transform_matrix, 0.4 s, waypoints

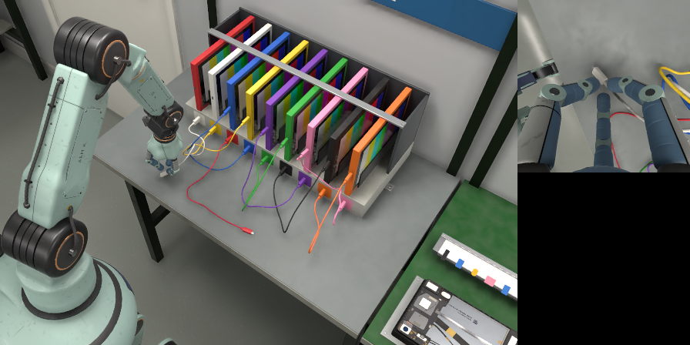R 387 128 50, -1 16 -99, 74 -67 -11, 12, tips 0 -14 147, 12 7 146, -12 7 146. Base. Camera -179 -655 1205, 48 38 -79, 61 -79 -1
matrix: 0.675 0.738 -0.005 0.387 0.729 -0.665 0.159 0.128 0.114 -0.111 -0.987 0.050; gripper: 0.012; thumb: 0.000 -0.014 0.147; index: 0.012 0.007 0.146; middle: -0.012 0.007 0.146
base: 0.000 0.000 0.000

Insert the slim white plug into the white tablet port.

matrix: 0.665 0.747 0.011 0.386 0.731 -0.654 0.196 0.128 0.153 -0.122 -0.981 0.046; gripper: 0.010; thumb: 0.000 -0.012 0.146; index: 0.010 0.006 0.145; middle: -0.010 0.006 0.146
